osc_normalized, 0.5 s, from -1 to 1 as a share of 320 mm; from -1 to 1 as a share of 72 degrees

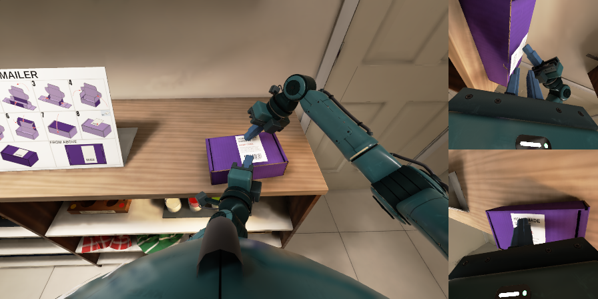R 565 -84 85, 9 51 -85, 21 -85 -49, 0. L 439 -71 108, 93 -30 -22, 23 2 97, 16. Base. Head -1 48. Camera 107 -1 527, 67 -1 -74, -1 -100 0

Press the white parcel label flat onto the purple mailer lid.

[-0.066, -0.010, 0.045, 0.000, 0.000, 0.000, 1.00, -0.176, 0.147, 0.204, 0.000, 0.000, 0.000, 0.09, 0.000, 0.000, 0.000, 0.000, 0.000]
